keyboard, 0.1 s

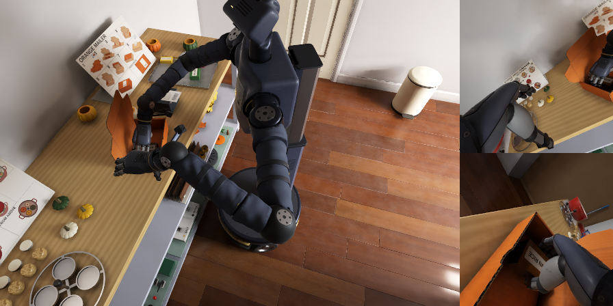R -422 1066 801, -26 97 -1, 3 0 -100, 53, tips 15 13 125, 21 80 126, 5 81 125, -12 81 122, -27 77 110. L -306 764 489, -25 97 7, 93 26 -26, 96, tips 15 12 123, 21 -106 124, 4 -107 125, -12 -107 122, -28 -104 102. Base. Camera 1951, -3 81 59, 100 3 0

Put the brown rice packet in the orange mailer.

R> f3 x15
